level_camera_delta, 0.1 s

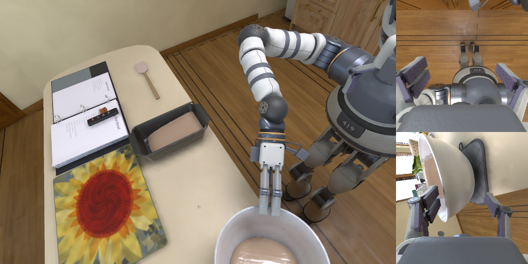R 95 551 177, -15 55 -82, 11 83 54, 87. L 299 367 288, 0 100 0, -43 0 90, 120. Camera 656, -11 80 59, 99 13 0

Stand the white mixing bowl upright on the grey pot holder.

R507474535501500500533 L500500500500500500500
